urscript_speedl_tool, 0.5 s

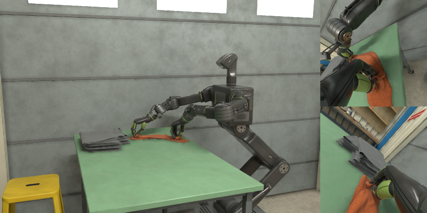R -155 484 1895, -30 95 -8, -92 -31 -24, 0, tips 13 47 121, 22 56 126, 3 57 126, -12 49 122, -28 51 109. L 112 488 1855, -6 100 4, 78 8 -62, 0, tips 16 -47 121, 23 -60 126, 4 -56 125, -12 -52 122, -28 -55 109. Base. Camera 1329, 0 16 99, 100 0 0

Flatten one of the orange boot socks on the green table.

speedl(in_tool([0.000, 0.000, 0.000, 0.00, 0.00, 0.00]), a=5) # right
rq_move(255) # right
set_thumb([0.000, 0.000, 0.000]) # right
set_index([0.000, 0.000, 0.000]) # right
set_middle([0.000, 0.000, 0.000]) # right
set_ring([0.000, 0.000, 0.000]) # right
set_little([0.000, 0.000, 0.000]) # right
speedl(in_tool([-0.001, 0.002, 0.004, 0.00, 0.00, 0.00]), a=5) # left
rq_move(255) # left
set_thumb([-0.001, 0.003, 0.002]) # left
set_index([0.000, 0.000, 0.000]) # left
set_middle([0.000, 0.000, 0.000]) # left
set_ring([0.000, 0.000, 0.000]) # left
set_little([0.000, 0.000, 0.000]) # left
set_base([0.000, 0.000, 0.000])
